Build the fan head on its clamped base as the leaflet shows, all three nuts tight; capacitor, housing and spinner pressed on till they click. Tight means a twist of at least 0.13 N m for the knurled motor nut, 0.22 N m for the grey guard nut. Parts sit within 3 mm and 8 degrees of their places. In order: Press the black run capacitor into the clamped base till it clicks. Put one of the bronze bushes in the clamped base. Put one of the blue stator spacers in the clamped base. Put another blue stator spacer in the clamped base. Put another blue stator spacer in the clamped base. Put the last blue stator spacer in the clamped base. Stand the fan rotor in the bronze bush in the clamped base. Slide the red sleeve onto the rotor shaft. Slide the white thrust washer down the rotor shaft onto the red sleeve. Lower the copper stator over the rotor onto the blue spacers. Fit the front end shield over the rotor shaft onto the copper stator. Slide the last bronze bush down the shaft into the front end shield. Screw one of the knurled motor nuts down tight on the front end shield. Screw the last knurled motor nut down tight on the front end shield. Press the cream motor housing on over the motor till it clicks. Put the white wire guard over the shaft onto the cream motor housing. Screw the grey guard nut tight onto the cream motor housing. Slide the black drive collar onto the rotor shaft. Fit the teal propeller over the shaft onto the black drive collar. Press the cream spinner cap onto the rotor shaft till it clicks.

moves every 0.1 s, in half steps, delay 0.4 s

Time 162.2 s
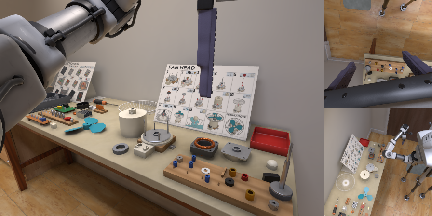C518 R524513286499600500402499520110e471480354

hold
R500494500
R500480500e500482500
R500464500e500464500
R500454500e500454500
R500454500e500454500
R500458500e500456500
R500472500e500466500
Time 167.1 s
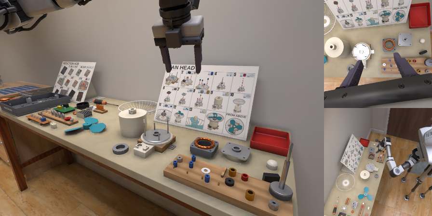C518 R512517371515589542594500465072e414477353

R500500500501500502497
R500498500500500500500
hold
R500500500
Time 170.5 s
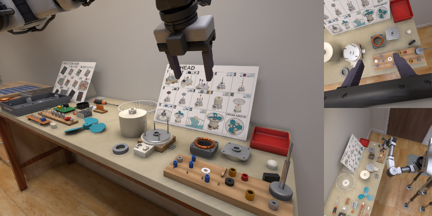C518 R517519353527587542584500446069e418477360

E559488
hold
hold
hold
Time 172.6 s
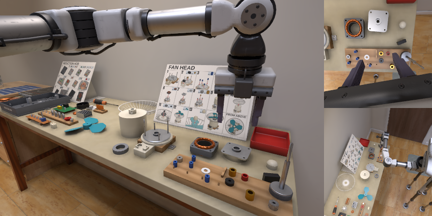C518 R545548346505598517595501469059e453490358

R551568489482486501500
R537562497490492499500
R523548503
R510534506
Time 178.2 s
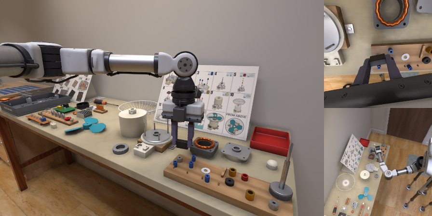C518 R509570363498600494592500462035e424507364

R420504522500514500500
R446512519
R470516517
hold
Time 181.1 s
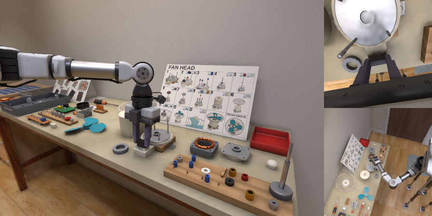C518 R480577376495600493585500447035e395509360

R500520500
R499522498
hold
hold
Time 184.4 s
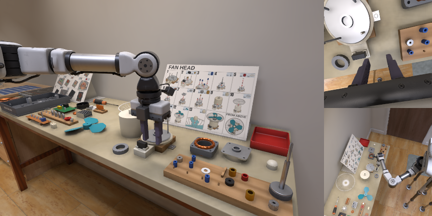C518 R491570366502600503585500447039e400506361

R578500431516500488500
R578500431517500490500
R580502430519500489495
R581502432518500487500
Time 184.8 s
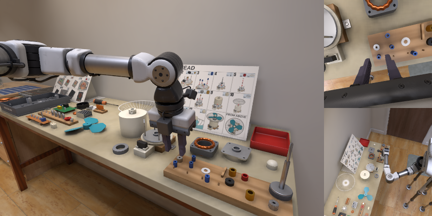C518 R508570352510598517585500448034e415506364

R577502434518502487497
R572504441516502488500
R564506450515500489500
R547512469509500492500
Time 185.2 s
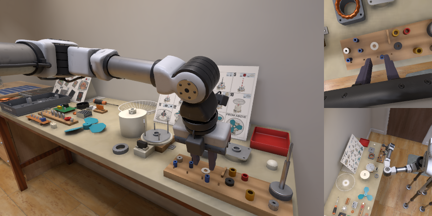C518 R526570337518594530585501448029e437506363

R529516486
R512510498
hold
R500500500
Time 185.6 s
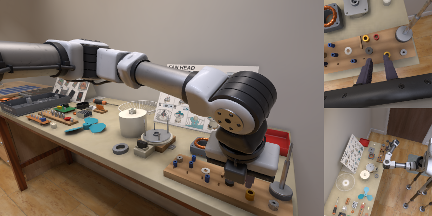C518 R541571324525588541585500447026e457507357

hold
hold
R503506505
R505514509
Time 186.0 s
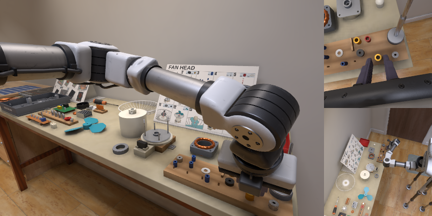C518 R545573323527587542585500447026e461509355

R506520510
R506522510
R506520510
R505516509
R503508505
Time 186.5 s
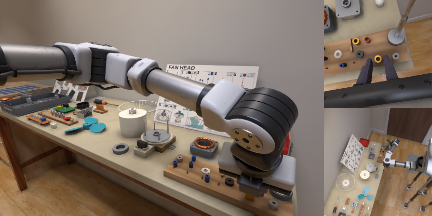C518 R546575324527587542585500447026e461509355

hold
hold
R500500500500500500474
hold
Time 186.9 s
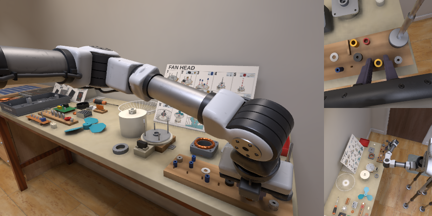C518 R547579326527587542585500447026e461511355

hold
hold
hold
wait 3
R499482503
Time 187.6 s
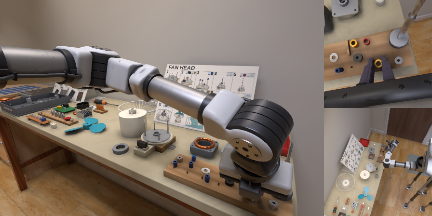C518 R547579326527587542585500447017e461512355

R493466508
R475464533
R454472558
R439476575
R432476584
R430476588
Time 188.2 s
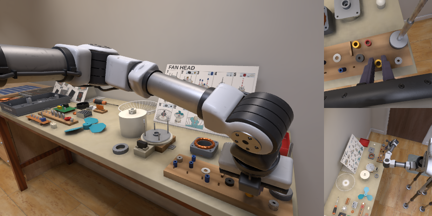C518 R546576327527587542585500447016e460510356

R430476588
R430478588
R430478588501500502500
R430476588
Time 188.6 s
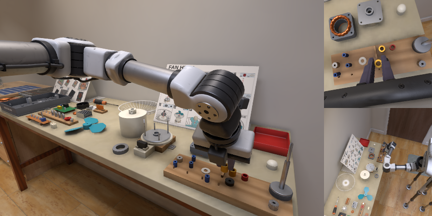C518 R534570341527587542585499447016e442505362

R432476587
R430476588
R430478588
R431478589
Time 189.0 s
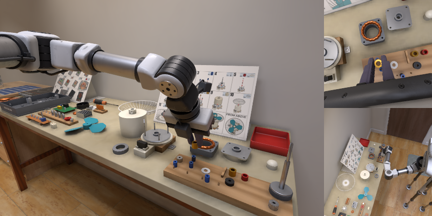C518 R519565360527587542585500447016e420501364

R433480586
R444494580
R459514566
R479540540
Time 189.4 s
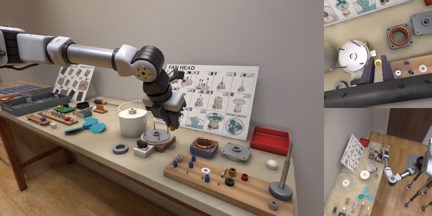C518 R504560378526587542585500447016e400497361

R494560515e501526502
R501558502
R501542497
R501522497
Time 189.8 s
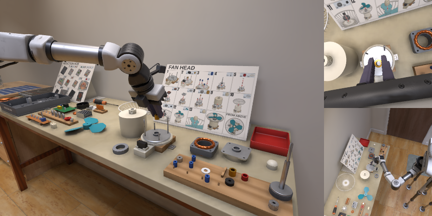C518 R492559395527587542585500447016e389497357

hold
hold
hold
R500502500505500509500
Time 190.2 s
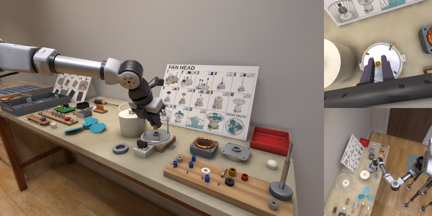C518 R492570397526587542585500447016e389502358

R500506500512500516500
R502508499513500520500
R502506499512500516500
R502508499506500510500
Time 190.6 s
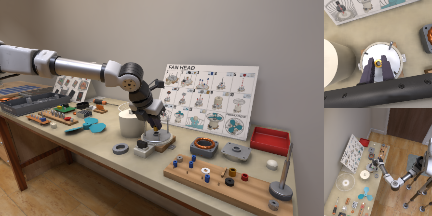C518 R492571397526587543585501447016e389503358

R502510499
R505508497
R507504496
R503504498495500491500
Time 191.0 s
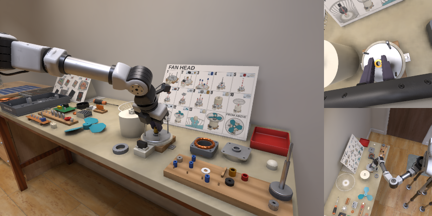C518 R492573397515585550584516448016e396500360

R500504500489500481500
R498506501487500480500
R497504502488500484500
R498502501494500490500
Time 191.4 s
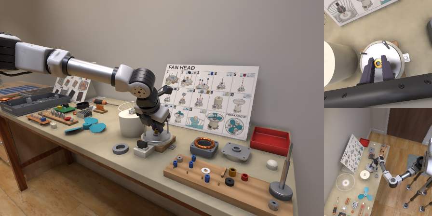C518 R493574396514585550584516448016e398501361

R498502501
hold
hold
hold
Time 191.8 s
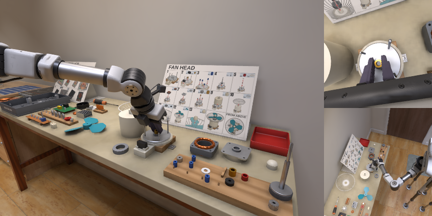C518 R492575397526587543585501447016e391505358

R498502501500500500510
hold
R500502500
hold
R498500501
R495488496
R489476485
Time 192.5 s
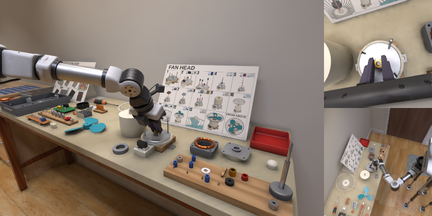C518 R492575397527586543585500447017e390506358

R482470460
R481472433500500500497
R503480416e502486499
R533492408e533494514
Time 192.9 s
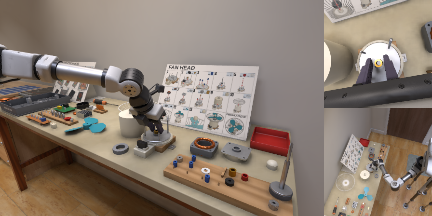C518 R492574396527587542585500447026e389505358

R557500406e562504525
R566504410
R568508413
R567508414500500500497
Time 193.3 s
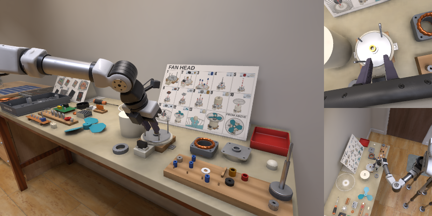C518 R489569384527586543585500447026e386502356

R564510423
R557512434
R541516459
R528518480
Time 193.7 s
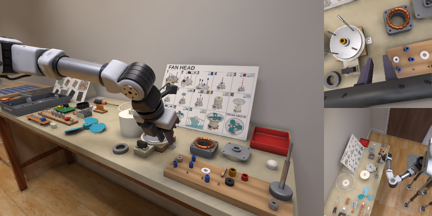C518 R503569364526586543585500447023e401504362

R512514493
hold
R500500500
hold
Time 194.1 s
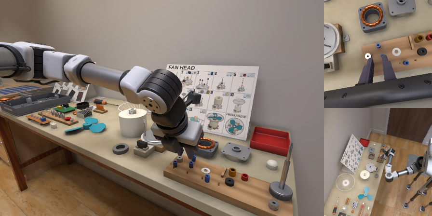C518 R514572351526586543585500447020e418508364

R501500502
R503506505
R504514507
R505520509
R506522510
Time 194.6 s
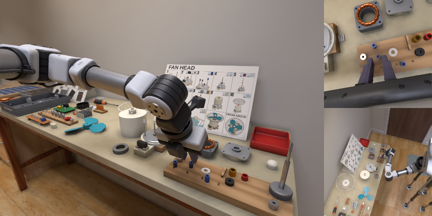C518 R516573350526586543585500447020e421509364

R506520510
R507516508
Re503496501
R500504500
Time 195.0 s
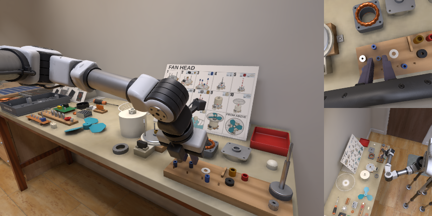C518 R517576351526586543585500447020e421511364

hold
R500500500498500501480
hold
R500500500500500500500
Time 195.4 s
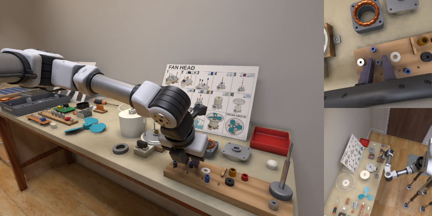C518 R518579353526586543585500447020e422512364

hold
hold
hold
hold
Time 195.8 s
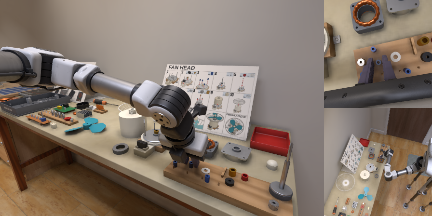C518 R518579353526587542585500447018e422511364

hold
R501486502
R498472505
R490460526500496500500
R481458552500494500500
R473458575500492500500
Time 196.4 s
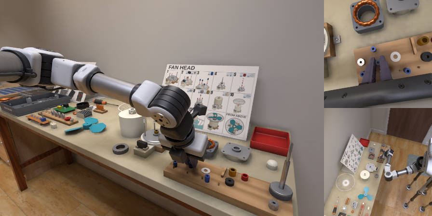C518 R518579353526587542585500447011e422511364

R470458586500490500500
R469456588500490500500
R468456589500490500500
R468458589502490499500
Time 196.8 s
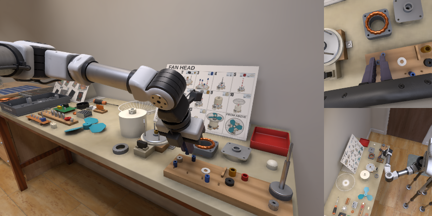C518 R515571360525587543586500450011e417507364

R469460588502488499500
R473466582500490500500
R478474572500492500500
R485490554
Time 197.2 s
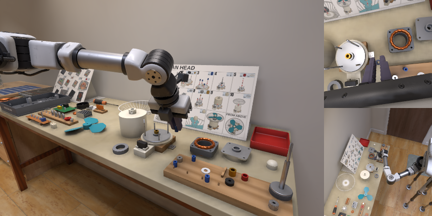C518 R508562379522587545590500456011e408502363

R494504533
R498506517
hold
hold
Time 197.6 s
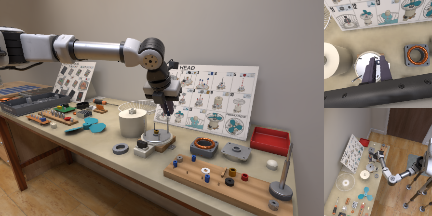C518 R503555396519587546593500462011e402498362

hold
hold
R501510497
R500518496
R501520497
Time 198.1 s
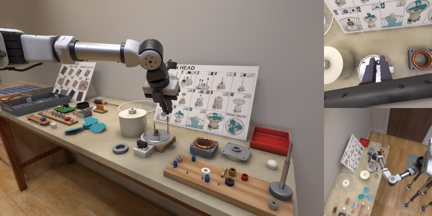C518 R502556399519587546593500462011e402499362

R500516500
R500508500
hold
hold
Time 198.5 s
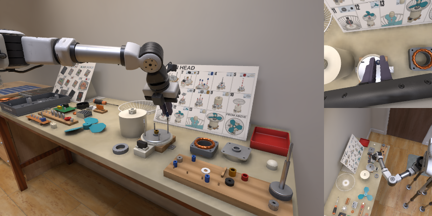C518 R502558398519587546593500462011e402500362

R500512500
R500526500
R500540500
R500548500
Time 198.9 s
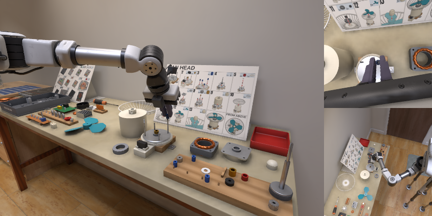C518 R502560398519587546593500462011e402501362

R500550500
R500546500
R500534500
R499522498
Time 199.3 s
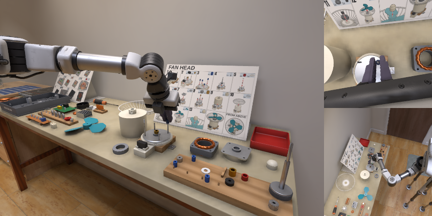C518 R502566398519587546593500463011e402503362

R499510498
hold
R500502500
hold
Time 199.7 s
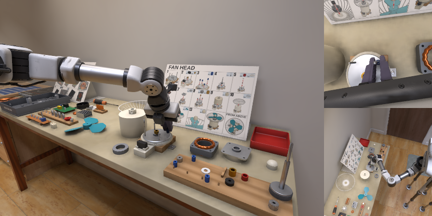C518 R502575398519587546593500463011e403509362

R500502500498498501510
hold
R500502500500500500500
hold
R499496498
R498484497
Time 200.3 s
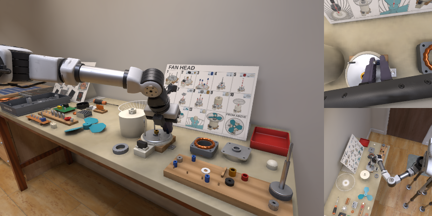C518 R502575398519587546593500463011e403509362

R498468492
R498462464500502500500e493474499
R502466435500504500500e496472500
R520482413500508500500
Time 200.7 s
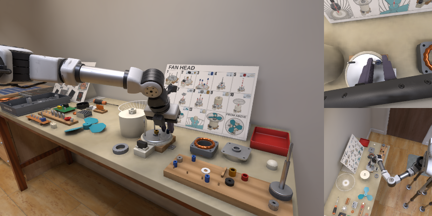C518 R502575398519587546593500463021e403509362

R536498402500512500500
R548506397500514500500
R549512399498514501500
R548514406498514501500
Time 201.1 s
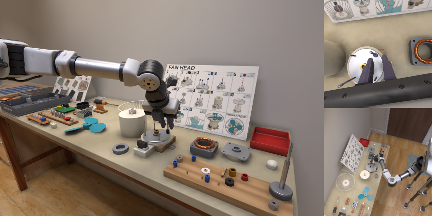C518 R502568391520586546592500462021e402504362

R545516420500514500500
R532518447
R521520472
R511514491
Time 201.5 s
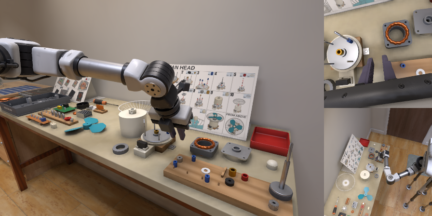C518 R511569370524586544588500453021e410505363

hold
hold
hold
R502508503
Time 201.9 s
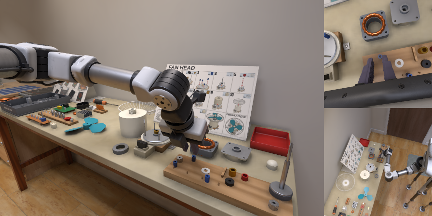C518 R518573358526586543585500448021e420509364

R504514507
R506520510
R508520509
R508520509
R507516508
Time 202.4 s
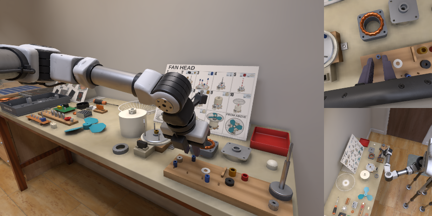C518 R519574358526586543585500448021e420509364

R503510505
R500504500500502500500
hold
R500498500500500500479
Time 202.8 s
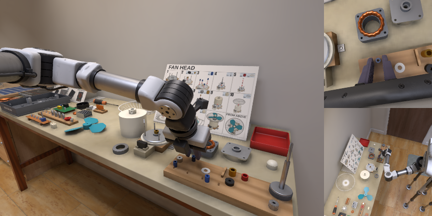C518 R520578360526587543585500448021e421512364

hold
hold
hold
hold
